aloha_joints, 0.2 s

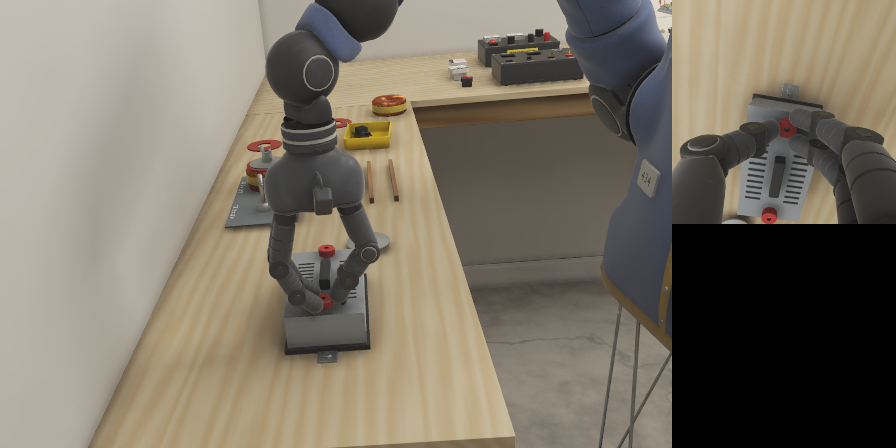R joints 151 -6 -139 101 -22 50 -155, 679 150 76, 1 0 -100, 100 -6 1, 8, tips 0 -16 176, 15 15 178, -15 16 178. Torso joints 445. Camera 746 915 494, -10 -91 -40, -98 15 -9
[2.639, -0.109, -2.427, 1.770, -0.391, 0.868, -2.708, 0.05, 0.000, -0.016, 0.176, 0.015, 0.015, 0.178, -0.015, 0.016, 0.178, 0.445]

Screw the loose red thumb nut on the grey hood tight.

[2.590, -0.066, -2.346, 1.761, -0.541, 0.849, -2.445, 0.00, 0.000, -0.008, 0.173, 0.015, 0.005, 0.175, -0.015, 0.010, 0.176, 0.445]
